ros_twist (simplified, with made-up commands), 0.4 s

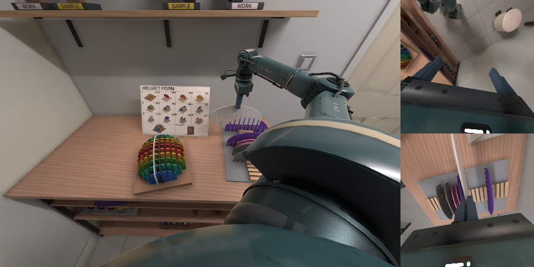R 385 -615 249, 0 0 -100, 67 -74 0, 3. L 271 330 458, 1 0 -100, 0 100 0, 110. Base. Head -45 41. Camera 89 -60 585, 54 -54 -65, -71 -71 0

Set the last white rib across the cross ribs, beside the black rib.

right_twist: {linear: {x: 0.056, y: 0.119, z: 0.025}, angular: {x: 0.02, y: 0.00, z: 0.58}}
right_gripper: {position: 0.000}
left_twist: {linear: {x: 0.000, y: 0.000, z: 0.000}, angular: {x: 0.00, y: 0.00, z: 0.00}}
left_gripper: {position: 0.110}
cmd_vel: {linear: {x: 0.000, y: 0.000}, angular: {z: 0.000}}
head: {pan: 0.00, tilt: 0.00}
